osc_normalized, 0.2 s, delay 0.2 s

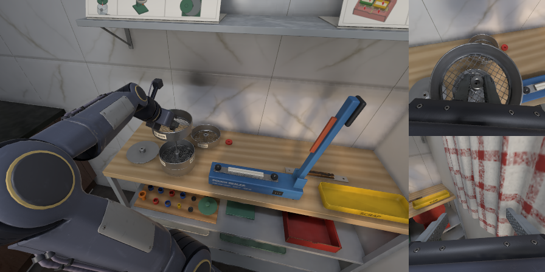R 233 -432 1105, 96 9 -28, 9 -100 -1, 110. L 267 567 1073, 62 25 -75, 38 -93 0, 23. Base. Head 52 40. Camera 23 67 1468, 47 60 -64, 79 -62 0

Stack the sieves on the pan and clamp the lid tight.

[0.000, 0.000, 0.000, 0.000, 0.000, 0.000, -1.00, 0.026, 0.006, -0.036, 0.000, 0.000, 0.000, 1.00, 0.000, 0.000, 0.000, 0.000, 0.000]
